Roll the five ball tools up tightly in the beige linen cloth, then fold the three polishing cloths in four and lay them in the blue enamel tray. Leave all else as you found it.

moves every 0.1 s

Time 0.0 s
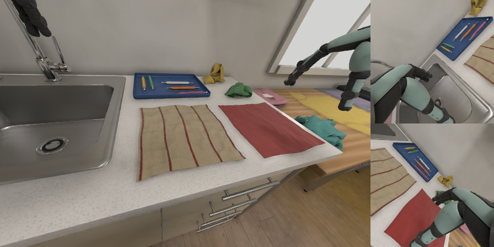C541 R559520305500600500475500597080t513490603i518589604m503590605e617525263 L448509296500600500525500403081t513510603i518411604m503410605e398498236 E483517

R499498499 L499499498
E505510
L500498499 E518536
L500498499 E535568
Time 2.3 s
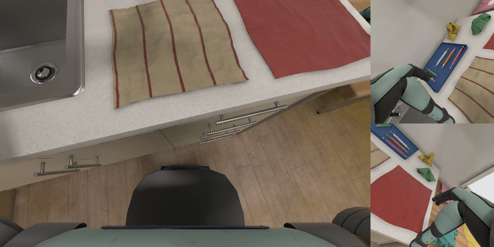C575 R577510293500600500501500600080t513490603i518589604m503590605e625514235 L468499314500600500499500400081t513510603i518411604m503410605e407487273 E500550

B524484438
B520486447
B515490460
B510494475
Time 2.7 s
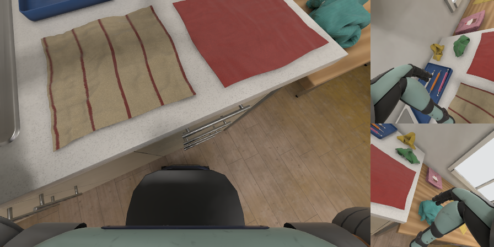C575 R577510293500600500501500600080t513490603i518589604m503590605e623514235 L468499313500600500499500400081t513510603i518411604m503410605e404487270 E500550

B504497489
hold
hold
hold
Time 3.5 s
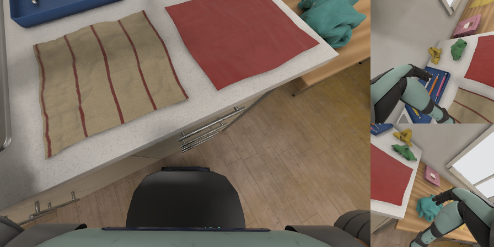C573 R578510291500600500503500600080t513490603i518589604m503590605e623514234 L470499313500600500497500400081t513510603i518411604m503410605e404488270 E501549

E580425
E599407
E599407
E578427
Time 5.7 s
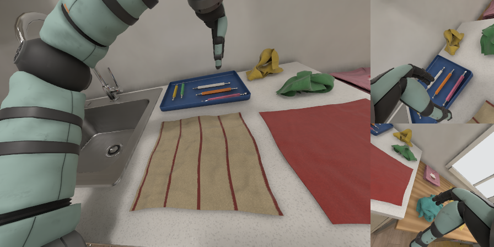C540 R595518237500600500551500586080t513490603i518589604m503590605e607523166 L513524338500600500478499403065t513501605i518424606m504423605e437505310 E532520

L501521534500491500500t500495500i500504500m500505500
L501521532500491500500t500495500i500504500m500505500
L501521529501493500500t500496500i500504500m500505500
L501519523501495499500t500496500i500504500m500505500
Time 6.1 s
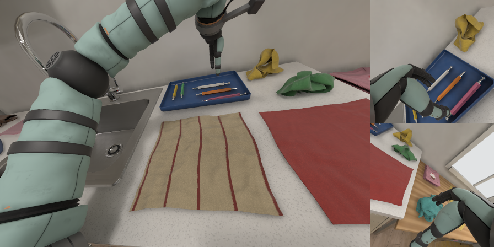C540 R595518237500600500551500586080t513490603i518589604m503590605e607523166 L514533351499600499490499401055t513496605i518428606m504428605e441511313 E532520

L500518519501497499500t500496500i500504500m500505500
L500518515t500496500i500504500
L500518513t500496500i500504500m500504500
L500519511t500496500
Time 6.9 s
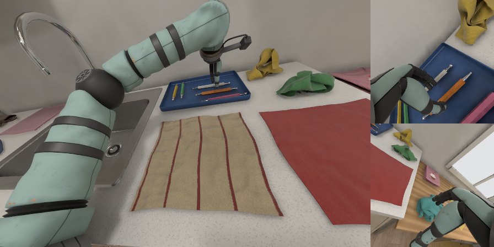C540 R595518237500600500551500586080t513490603i518589604m503590605e607523166 L515550364500600500493500400036t513486605i517437606m504437605e443520317 E532520

Lt500498500i500500499m500501500
Li500499500
hold
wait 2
L498498498
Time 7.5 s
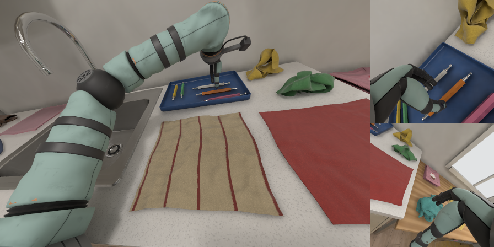C540 R595518237500600500551500586080t513490603i518589604m503590605e607523166 L515550364500600500493500400034t513484605i518437605m504438605e443521317 E532520

L498497498
hold
hold
hold
L499501499t500499500i500501500
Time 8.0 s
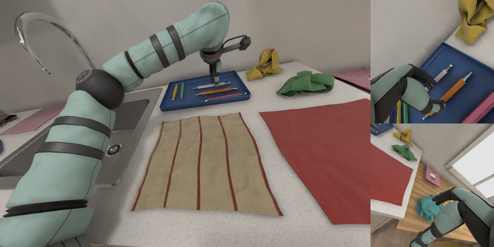C540 R595518237500600500551500586080t513490603i518589604m503590605e607523166 L515550364500600500493500400034t513484605i518437605m504438605e443520317 E532520

L499504499t500498500i500502500m500502500
L498507499t500496500i500503500m500501500
L498509499t500498500m500502500
L499510499t500497500i500502500
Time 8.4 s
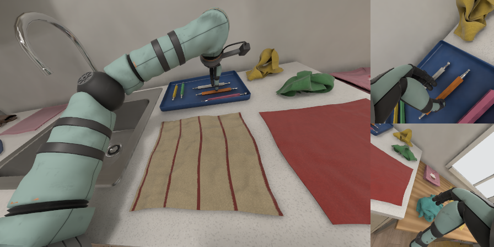C540 R595518237500600500551500586080t513490603i518589604m503590605e607523166 L515553364500600500493500400029t513481605i517440605m504439605e442522318 E532520

L499509498t500493498i500505499m500503499
L499507499t500499500i500501500m500501500
L498504499m500501500
L499501499
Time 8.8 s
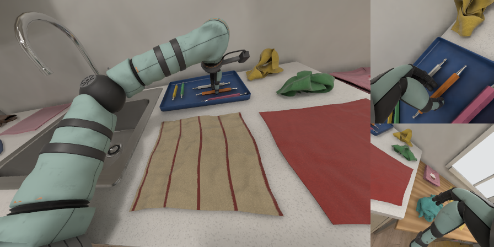C540 R595518237500600500551500586080t513490603i518589604m503590605e607523166 L515557363500600500493500400025t513479604i517442605m504441605e441523318 E532520

L499499499
hold
Lt500498500i500502500m500502500
Lt500496499m500501500
Lt500492499i500505499m500502500
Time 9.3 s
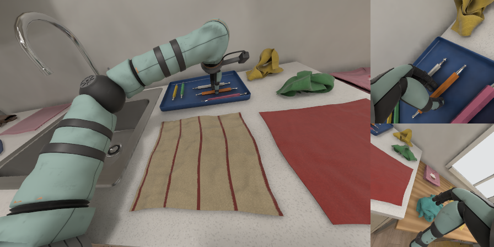C540 R595518237500600500551500586080t513490603i518589604m503590605e607523166 L515557364500600500493500400023t513478604i517443605m504442605e441524318 E532520

Lt500499500i500501500m499500500
L499499499t500497500i500502500m500501500
Lt500501500m500502500
Lt500499500i500501500m500501500
Lt500496499i500503499m500502500
Lt500498500i500503500m500504500
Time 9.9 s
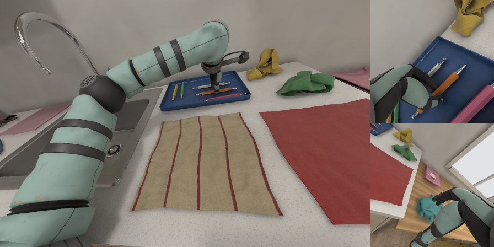C540 R595518237500600500551500586080t513490603i518589604m503590605e607523166 L515558363500600500493500400014t513473604i517447605m504445605e441524318 E532520

Li500501500m500501500
Lt500496499i500503499m500501499
Lt500502500i500499500m500500501
Lt500498500i500502500m500501500
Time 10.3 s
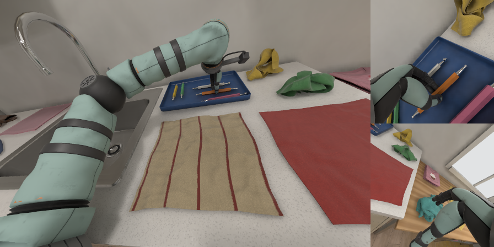C540 R595518237500600500551500586080t513490603i518589604m503590605e607523166 L515558363500600500493500400012t513472604i517448605m504446605e441524318 E532520

Lt500497500i500503500m500502500
Lt500495499i500504499
Lm500502499
Lt500496499i500503499m500502500
hold
hold
hold
Lt500496499i500503499
Lm500502499
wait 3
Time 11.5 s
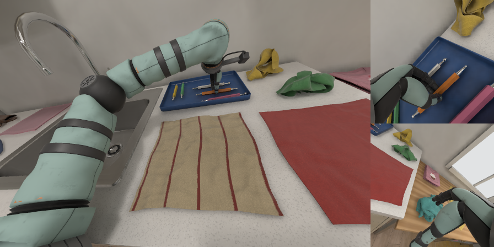C540 R595518237500600500551500586080t513490603i518589604m503590605e607523166 L515558363500600500493500400008t513470604i518450605m504449605e441524318 E532520

L499495499
L499490498
L499486497
L498484496t500497499i500502500
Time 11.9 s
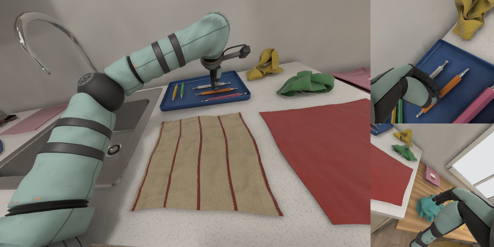C540 R595518237500600500551500586080t513490603i518589604m503590605e607523166 L515553363500600500493500400003t513467603i518453604m504451604e442522318 E532520

L495482490t500497499i500502500m500501500
L492481483t500501502i500500502m500503501
L489484475i500501501
L487487469t500500502i500502501m500504501
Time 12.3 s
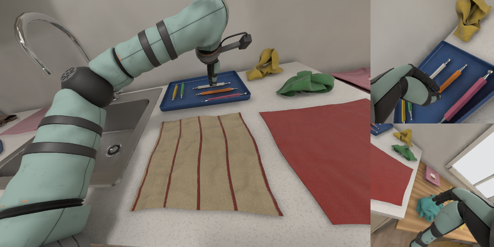C540 R595518237500600500551500586080t513490603i518589604m503590605e607523166 L511547354500600501493501400001t513467604i518454605m504453605e438518316 E532520

L486492466t500496500i500505500m500505500
L488497470t500498500i500502500m500501500
L493499484t500494498i500504498m500502499
Lt501490496i499507497m500503498
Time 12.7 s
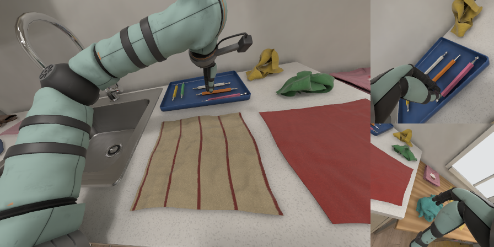C540 R595518237500600500551500586080t513490603i518589604m503590605e607523166 L508546345500600501493501400000t513464604i518456605m504456605e432514314 E532520

Lt501488496i499508497m500504498
L499499499500500500500t501493498i500504499m500502499
Lt501500500i500496501m500503498
Lt500517503i500480503m501509486
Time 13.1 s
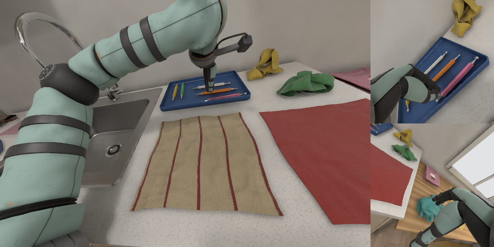C540 R595518237500600500551500586080t513490603i518589604m503590605e607523166 L508546345500600500493500400000t513464604i518454606m503459603e431514314 E532520

Lt499531503i498469502m502510470
Lt498539500i497466499m501503464
Lt501529497i496476496m501498476
Lt501520496i496485496
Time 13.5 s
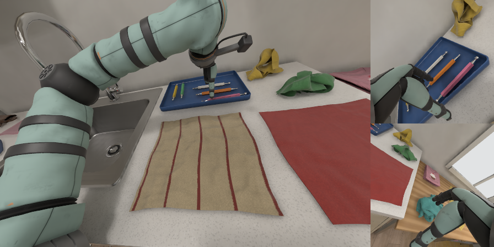C540 R595518237500600500551500586080t513490603i518589604m503590605e607523166 L508546345500600500493500400048t512502605i514418606m505465566e431514314 E532520

Lt501511497m500499497
Lm500499497
Lt500499500i500501500m500499498
L499498500t500499501i500501501
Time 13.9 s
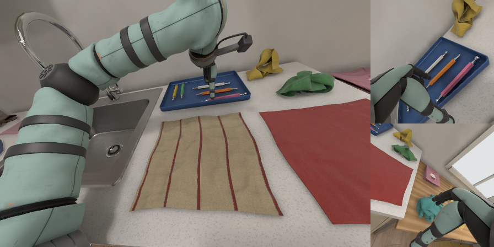C540 R595518237500600500551500586080t513490603i518589604m503590605e607523166 L508546345500600500493500400057t512509604i513413605m505464563e432514314 E532520

L500498501t500498501i500502501
L501499503t500497501i500502501
L501499504t500498500i500501500
L502499506t500495500i500504500
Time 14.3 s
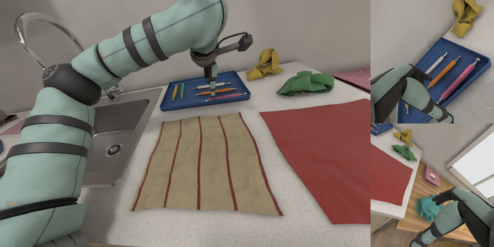C540 R595518237500600500551500586080t513490603i518589604m503590605e607523166 L508546346500600500493500400054t513506604i513416605m505464562e432515314 E532520

L502500508500501500500t500497501i500503501
L503500509t500493502i500506501m500500498
L503500509t500497498i500499498m500499500
L503500510i500499498
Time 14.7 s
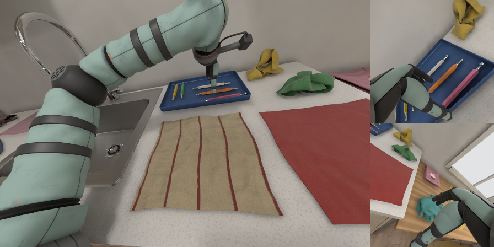C540 R595518237500600500551500586080t513490603i518589604m503590605e607523166 L510546351500600500492500400045t513500605i513422606m505463562e435516315 E532520

L504500510501501499500t500500496i500500495m500500501
L504501510t500497493i500503493
L503501511500501500500i500503494
L503500510t500496494i500503494
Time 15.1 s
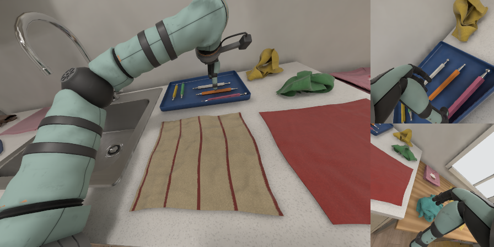C540 R595518237500600500551500586080t513490603i518589604m503590605e607523166 L513547356500600500491500400040t513497598i513425599m505463562e437518316 E532520

L503500509t500495493i500504494
L502501508t500495494i500504494
L501501507t500496495i500504495
L501502506t500495498i500505498
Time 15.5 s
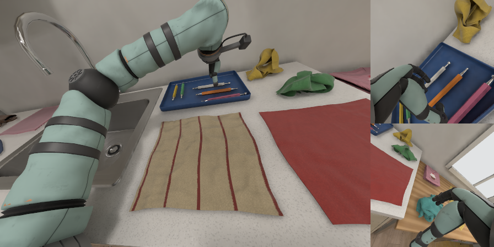C540 R595518237500600500551500586080t513490603i518589604m503590605e607523166 L514548360500600500491500400031t513491591i513431592m505463562e440519317 E532520

L501503505t500498500i499500500
L500503504t500497500i500502500m500500499
L500505504t500497500i500503500m499500500
L500506504t501495499m499500500
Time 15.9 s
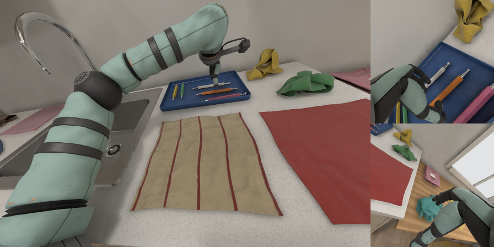C540 R595518237500600500551500586080t513490603i518589604m503590605e607523166 L515551362500600500491500400026t513487591i513434592m505463562e441521317 E532520

L500505504i501505500m500500501
L499504503i501505500
L499503501t500498500i501505500
L499501500i501505500
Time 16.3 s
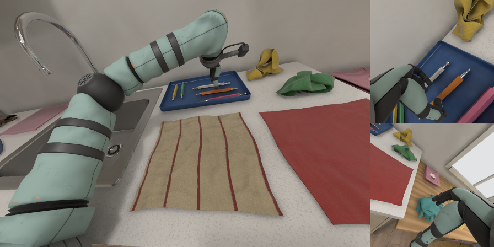C540 R595518237500600500551500586080t513490603i518589604m503590605e607523166 L515553364500600500491500400020t514484590i514439592m505463563e441522318 E532520

Lt499502500i500501499m500500499
Lt500499500i500504499m500500498
Li500501500m500500499
Lt501495500
L499499499t500498500i500501500
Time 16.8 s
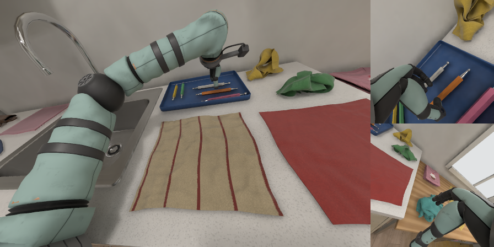C540 R595518237500600500551500586080t513490603i518589604m503590605e607523166 L515553364500600500491500400016t514482591i514442591m505463562e441523318 E532520

L499502500t501500500i500501500m500500501
L499506500t500501500
L499509500t500497499i500503499m500500499
L499511500t500497500i500500501m500500501
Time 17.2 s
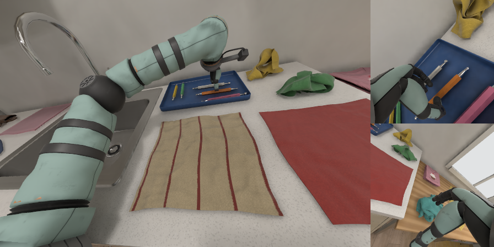C540 R595518237500600500551500586080t513490603i518589604m503590605e607523166 L515556364500600500491500400014t514480590i514444591m505464562e441524318 E532520

L499510500t500498500i500502500m500500499
L499508499i500499500m500500501
L499505499i500499500
L499502499
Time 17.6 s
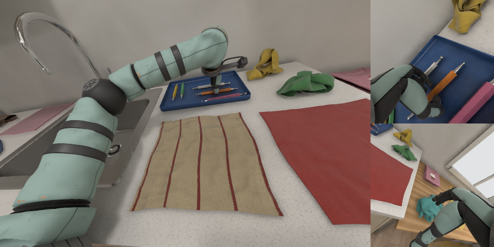C540 R595518237500600500551500586080t513490603i518589604m503590605e607523166 L515561364500600500491500400012t514478590i514444591m505464562e441526319 E532520

L499501499
hold
hold
L499500499
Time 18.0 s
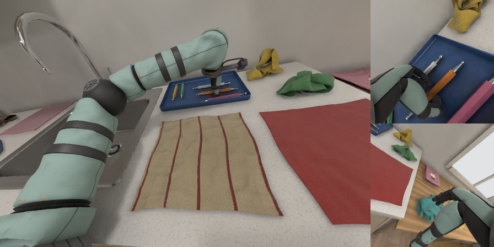C540 R595518237500600500551500586080t513490603i518589604m503590605e607523166 L515561364500600500491500400012t514478590i514443592m505464563e441526319 E532520

hold
L499500499
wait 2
Lt500495500i500505500
L499499499
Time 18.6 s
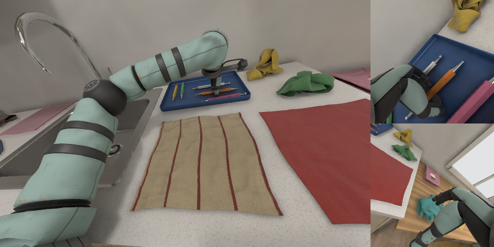C540 R595518237500600500551500586080t513490603i518589604m503590605e607523166 L515562364500600500491500400011t514477590i514444591m505464563e441526319 E532520

Lt501496500
Li501504501
Lt500499500i500504501
Lt500498500i500505500
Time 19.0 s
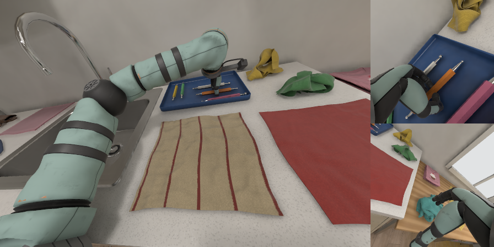C540 R595518237500600500551500586080t513490603i518589604m503590605e607523166 L515562364500600500491500400004t515474591i515450592m505464563e441526319 E532520

Lt500501499i500501499
Lt500498498i500502498m500500498
L499498499m500500497
L499495499t500496499i500503499
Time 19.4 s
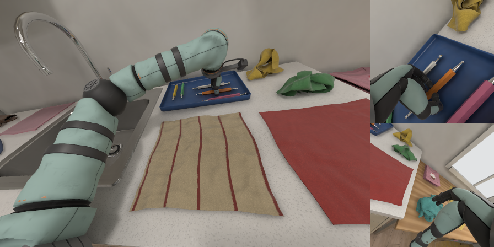C540 R595518237500600500551500586080t513490603i518589604m503590605e607523166 L515562364500600500491500400004t514474590i515450591m505464561e441526319 E532520

L499491499m500500497
L498488498
L498487498t501496499i501504499m500500497
L498487497
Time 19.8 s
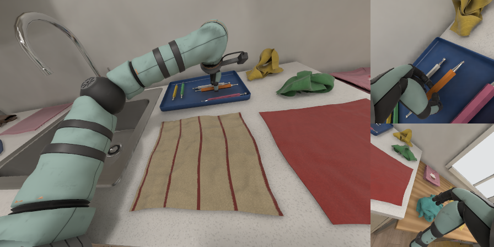C540 R595518237500600500551500586080t513490603i518589604m503590605e607523166 L515557364500600500491500400003t515473590i515451591m505463557e441525319 E532520

L498488496m500500497
hold
hold
L499498499
hold
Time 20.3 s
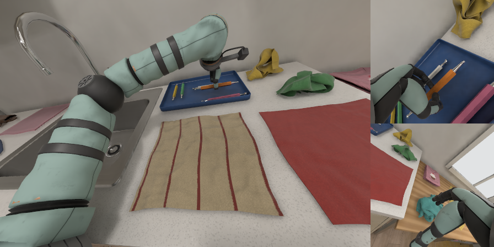C540 R595518237500600500551500586080t513490603i518589604m503590605e607523166 L515555363500600500491500400003t515473590i516451591m505463555e441523318 E532520

hold
L498496496
L497494492
L495492487
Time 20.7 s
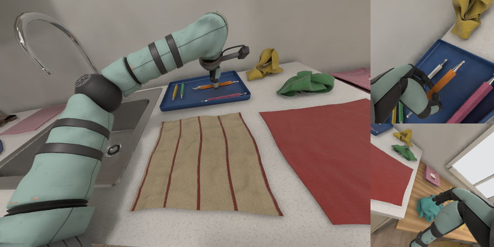C540 R595518237500600500551500586080t513490603i518589604m503590605e607523166 L514554361500600500491500400003t515473590i516451591m505463555e440522318 E532520

L493491483
L493492480
L493493479
L492496479
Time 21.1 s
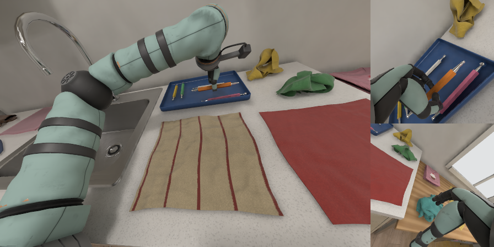C540 R595518237500600500551500586080t513490603i518589604m503590605e607523166 L511551352500600501491501400003t515473590i516451591m505463555e435519317 E532520

L491498478
L490498475
L489498472
L488498470
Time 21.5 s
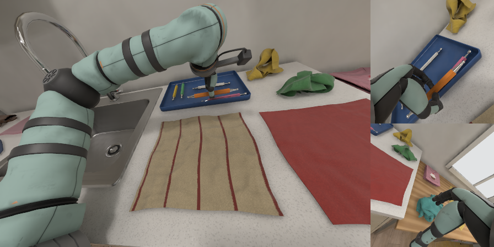C540 R595518237500600500551500586080t513490603i518589604m503590605e607523166 L507551341501600501491501400003t515473590i516451591m505463555e430516315 E532520

L488499470
L487499469
L487499468499499500500
L487499469
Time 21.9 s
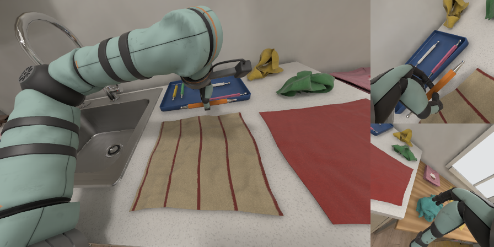C540 R595518237500600500551500586080t513490603i518589604m503590605e607523166 L501551327501600501491501400003t515473590i516451591m505463555e425513312 E532520

L488499470
L488498472
L489498474499499501500
L490499477
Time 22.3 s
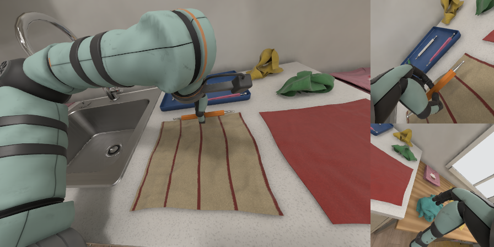C540 R595518237500600500551500586080t513490603i518589604m503590605e607523166 L496551315500600500492500400003t515473590i516451591m505463555e421509309 E532520

L491499480
L492501483
L493504485
L493507486
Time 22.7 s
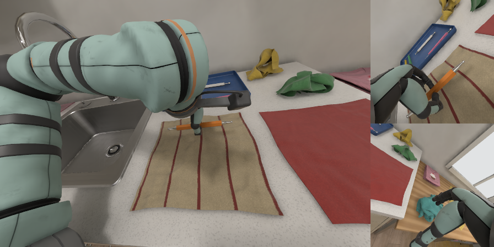C540 R595518237500600500551500586080t513490603i518589604m503590605e607523166 L493553308500600500492500400003t515473590i516451591m505463555e420506308 E532520

L493509486
L494511487
L495510490
L496508493
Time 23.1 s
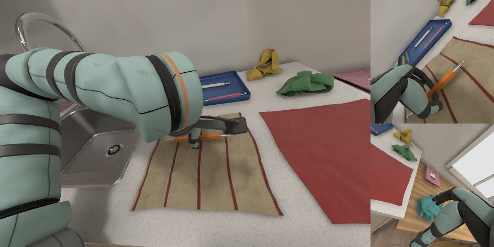C540 R595518237500600500551500586080t513490603i518589604m503590605e607523166 L491558304500600500492500400003t515473590i516451591m505463555e420506307 E532520

L497505495
L498501497
hold
hold
L500501499
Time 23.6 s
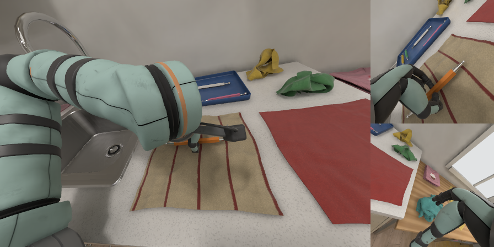C540 R595518237500600500551500586080t513490603i518589604m503590605e607523166 L491559303500600500492500400003t515473590i516451591m505463555e420506308 E532520

L501503499500499500500
L501503499500498500500
L501502499
hold
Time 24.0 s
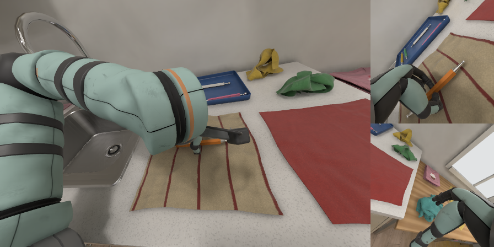C540 R595518237500600500551500586080t513490603i518589604m503590605e607523166 L491561302500600500494500400003t515473591i516451591m505463555e422506308 E532520

hold
hold
Lt501498499i500501500
Lt501500500i500501500
Lt500501500i500499500
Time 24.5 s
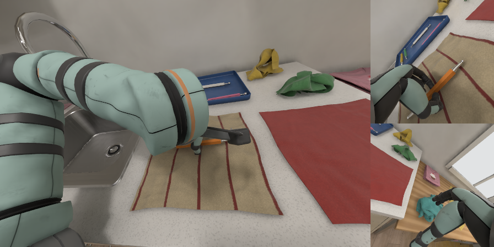C540 R595518237500600500551500586080t513490603i518589604m503590605e607523166 L491561302500600500494500400004t515474591i516451592m505463555e422506308 E532520

Lt499502500i500498500
Lt499502500i500497500
Lt499504500i499495500m500500501
Li499494500m500500504
